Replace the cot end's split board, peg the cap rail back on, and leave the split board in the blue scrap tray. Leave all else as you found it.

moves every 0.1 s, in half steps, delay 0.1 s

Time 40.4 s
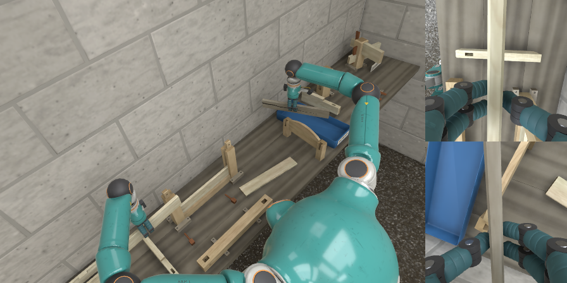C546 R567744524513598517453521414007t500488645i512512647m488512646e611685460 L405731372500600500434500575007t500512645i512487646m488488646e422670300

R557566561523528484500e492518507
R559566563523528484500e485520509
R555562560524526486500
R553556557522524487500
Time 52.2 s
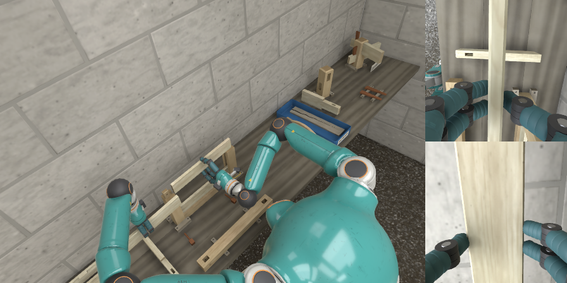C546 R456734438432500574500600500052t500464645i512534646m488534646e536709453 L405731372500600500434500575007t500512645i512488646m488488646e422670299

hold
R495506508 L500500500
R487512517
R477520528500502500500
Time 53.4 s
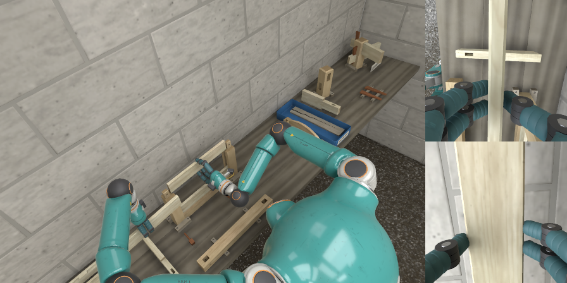C546 R449744446434501575501600499052t500464645i512534646m488534646e536713452 L405731372500600500434500575007t500512645i512488646m488488646e422670300

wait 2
R500500500
R500502500502500499500
R500508500
R500512500
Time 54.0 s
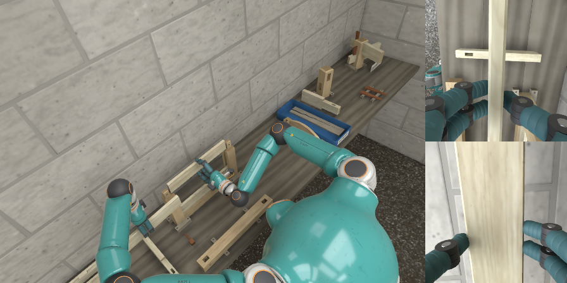C546 R449745446434501575501600500052t500464645i512534646m488534646e536713452 L405731372500600500434500575007t500512645i512488646m488488646e422670300

R500514500
R499514498
R502510499
R502504499
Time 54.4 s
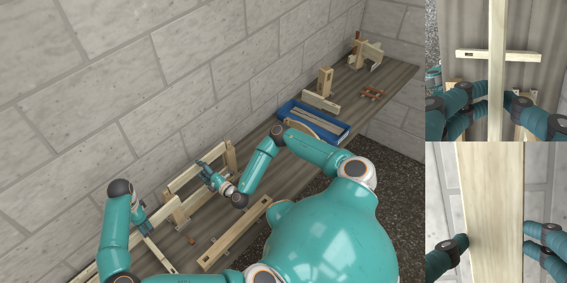C546 R449747446433501575501600500052t500464645i512534646m488534646e535715451 L405731372500600500434500575007t500512645i512488646m488488646e422670300

hold
R500500500
R500502500
R500508500
R500516500
R500532500
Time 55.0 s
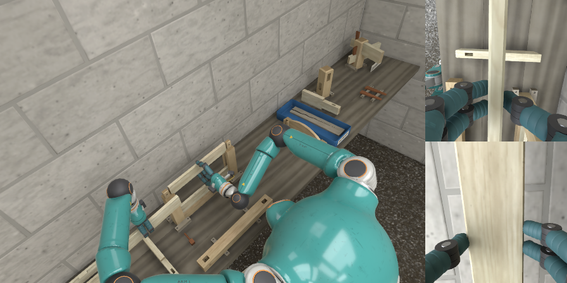C546 R449749446434501575501600500052t500464645i512534646m488534646e535717451 L405731372500600500434500575007t500512645i512488646m488488646e422670300

R500546500
R500560500
R500566500
R500560500
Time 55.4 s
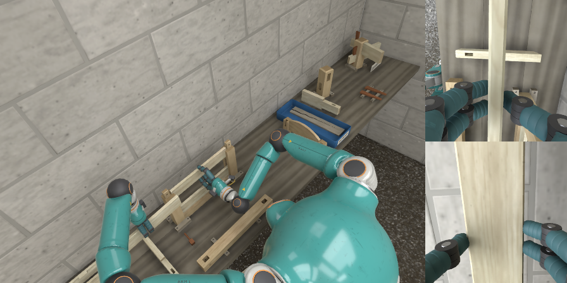C546 R449760446434501575501600500052t500464645i512534646m488534646e535725448 L405731372500600500434500575007t500512645i512488646m488488646e422670300

R500546500
R500528500
R500514500
hold
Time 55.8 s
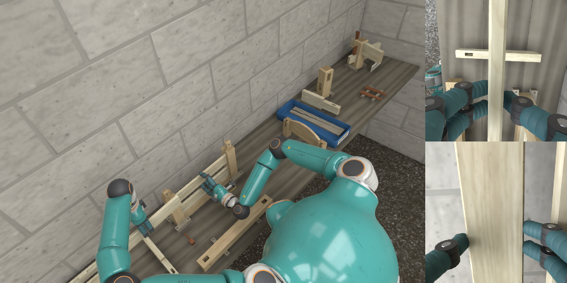C546 R449768446433501575501600500052t500464645i512534646m488534646e535729447 L405731372500600500434500575007t500512645i512488646m488488646e422670300

hold
R500500500
hold
Rt500513498i500489498m500490499
Rt500505500i500496500m500497500
Rt500499500i500501500m500501500
Rt500498500i500502500m500502500
Rt500497500i500503500m500503500
Rt500496500i500504500m500504500
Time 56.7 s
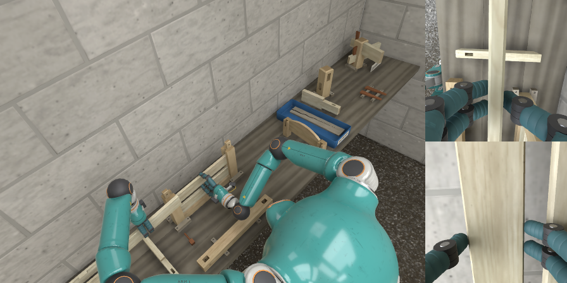C546 R449769446433501575501600500058t500462646i512537647m488537647e535729447 L405731372500600500434500575007t500512645i512488646m488488646e422670300

Rt500496500i500505500m500505500
Ri500504500m500504500
Ri500503500 Lm500511496
R502502499m500501500
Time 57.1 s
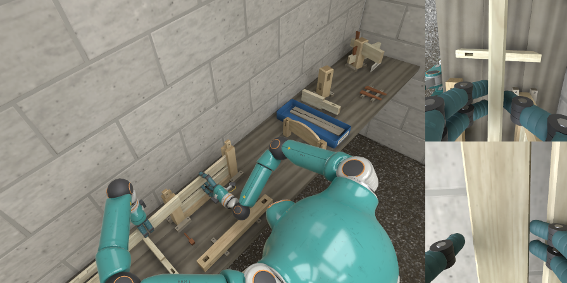C546 R449768446433501575501600500067t500458646i512542647m488543647e535729447 L405731372500600500434500575007t500512645i512488646m488488646e422670300

hold
R503504498i500499500m500499500
R504504495
R504504495m500498500
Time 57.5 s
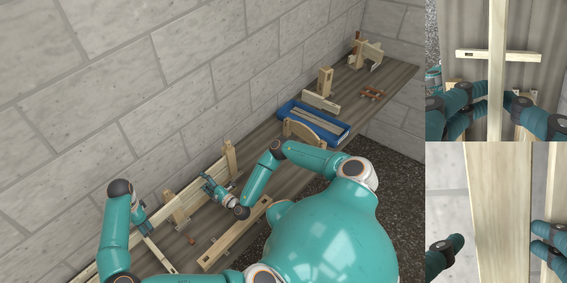C546 R450769445433501575501600500067t500458646i512543647m488543647e535730447 L405731372500600500434500575007t500512645i512488646m488488646e422670300

R504504495i500498500
R504504495m500498500
R502504496m500498500
R502504496i500498500m500498500 L502500503
